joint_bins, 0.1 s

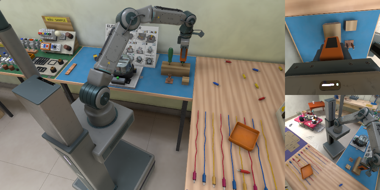R joints -1 48 -41 70 30 73 34, 642 -222 161, 0 0 -100, -96 -29 0, 42. Torso joints 455. Base. Camera -325 -520 824, 58 38 -72, 50 -87 -6

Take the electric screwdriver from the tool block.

128 128 128 127 128 129 128 75 128 128 128 128
